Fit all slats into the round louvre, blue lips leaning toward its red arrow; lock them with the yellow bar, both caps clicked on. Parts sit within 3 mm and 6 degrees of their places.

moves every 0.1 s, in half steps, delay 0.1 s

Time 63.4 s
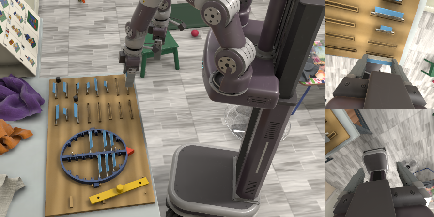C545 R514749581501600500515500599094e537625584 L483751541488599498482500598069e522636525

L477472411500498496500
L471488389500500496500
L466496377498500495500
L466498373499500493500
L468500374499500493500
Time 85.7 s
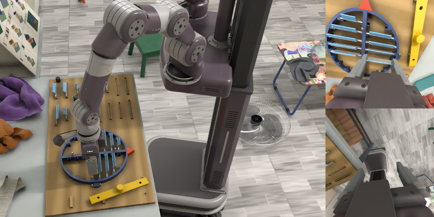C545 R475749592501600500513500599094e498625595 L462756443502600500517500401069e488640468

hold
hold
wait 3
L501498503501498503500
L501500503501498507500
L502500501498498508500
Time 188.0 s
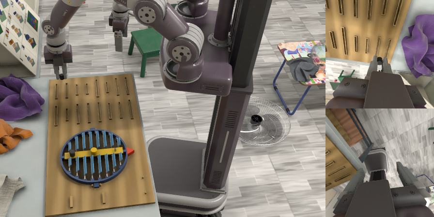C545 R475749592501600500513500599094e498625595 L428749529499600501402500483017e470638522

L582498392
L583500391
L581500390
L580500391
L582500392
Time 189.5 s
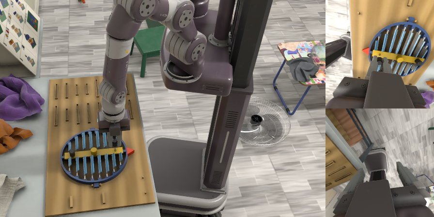C545 R475749592501600500513500599094e498626595 L479752459500600501402500482017e494628473

hold
L502500501
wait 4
L502498504
hold
hold
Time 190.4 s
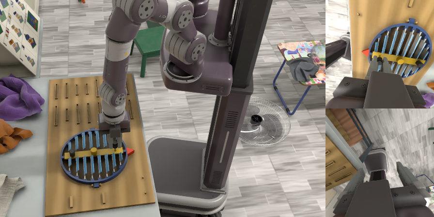C545 R475749592501600500513500599094e498626595 L479752459500600500402500482017e494628473

hold
hold
L501498503
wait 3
L502500501
L502502501501500503500
L502506501
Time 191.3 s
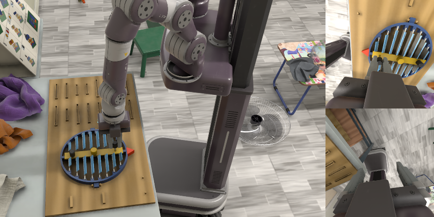C545 R475749592501600500513500599094e498626595 L478753459499600501402500482017e494629472

L502508501
L502508501
L502508501
L502508501
L501510503
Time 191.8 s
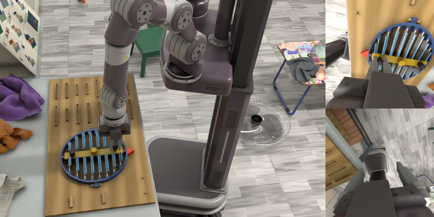C545 R475749592501600500513500599094e498626595 L478756459499600501402499482017e492631471

L501508503
hold
hold
hold
hold
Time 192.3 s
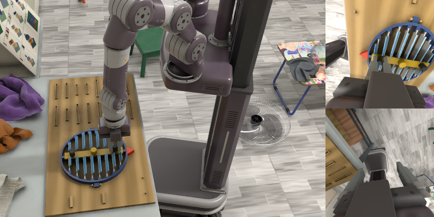C545 R475749592501600500513500599094e498626595 L478757459499600501402499483017e492632470

L502498501500500500510
hold
hold
hold
hold
hold
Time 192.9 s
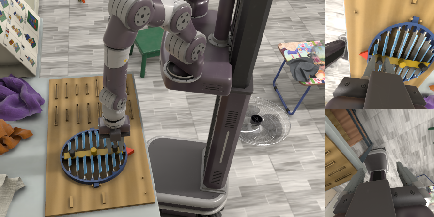C545 R475749592501600500513500599094e498626595 L478757459499600501402499483027e491632470

hold
L503490502
L503484502
L502482504
L501484503
L502488501
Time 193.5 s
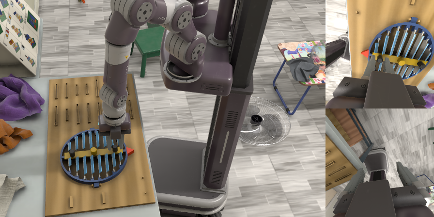C545 R475749592501600500513500599094e498626595 L478754459499600501402499482027e493629472

hold
hold
hold
L502498501498500499473
hold
L501498503500500500500
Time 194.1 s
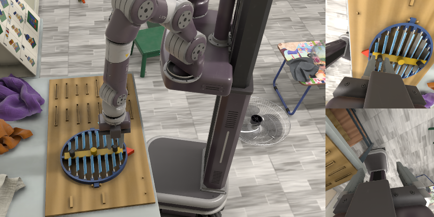C545 R475749592501600500513500599094e498626595 L478753459500600500402500482000e493629472

hold
hold
hold
L503502502
L502506501
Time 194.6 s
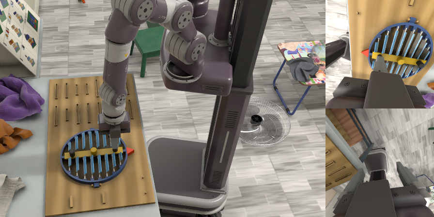C545 R475749592501600500513500599094e498626595 L478754459500600500402500483000e493629472

L502510501
L502512501
L502514501
L502520501
L502524501
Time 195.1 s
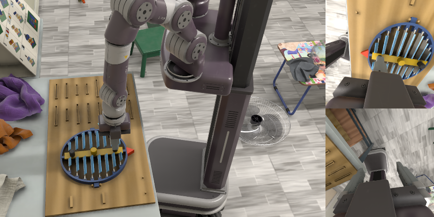C545 R475749592501600500513500599094e498626595 L478755459499600500402499482000e492630471

L502526501
L502526501
L502528501
hold
L502530501
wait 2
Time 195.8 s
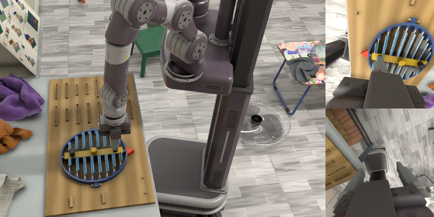C545 R475749592501600500513500599094e498626595 L478755459499600500402499482000e492631471

L502522501
L502514501
L502502501
L502490501
L502478501
L502474504
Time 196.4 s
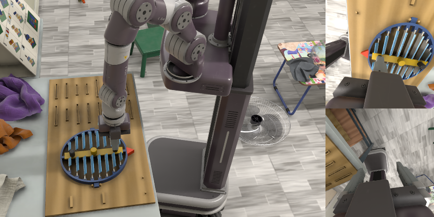C545 R475749592501600500513500599094e498626595 L478754459500600501402500483000e494629473

L502482504
hold
hold
hold
L503496502500500500540
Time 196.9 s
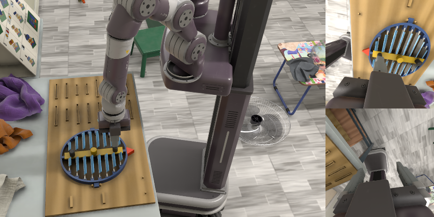C545 R475749592501600500513500599094e498625595 L478751459500600500402500482000e494627474

L503490502500500500540
L502478501500500500540
L500466500500500500520
L490458497
L480456495
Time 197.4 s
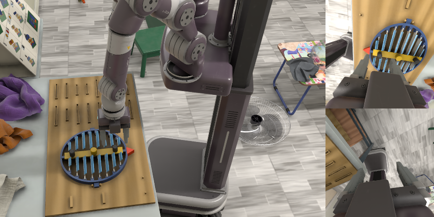C545 R475749592501600500513500599094e498626595 L477744459500600500402500482060e498623477

L468456491
L461456487
L458456485
L458458485
L463466488
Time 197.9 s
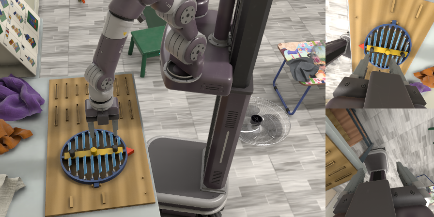C545 R475749592501600500513500599094e498626595 L467732455500600500402500482060e499619481

L469474489
L481484494
L492492498
hold
hold
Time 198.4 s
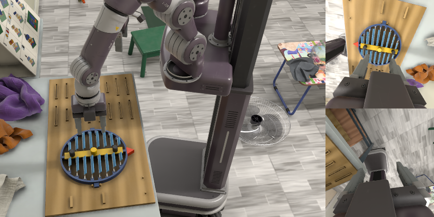C545 R475749592501600500513500599094e498626595 L462729454500600501402500483060e498619481

hold
hold
hold
hold
hold
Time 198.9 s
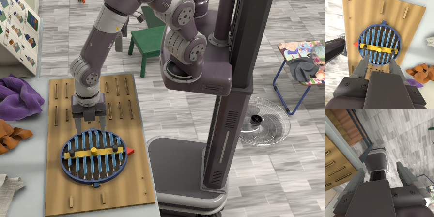C545 R475749592501600500513500599094e498626595 L462729454500600501402500483060e498619481

hold
hold
hold
hold
hold
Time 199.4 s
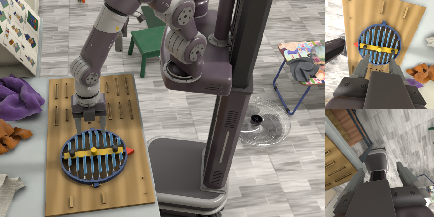C545 R475749592501600500513500599094e498626595 L462729454500600501402500483060e498619481

done
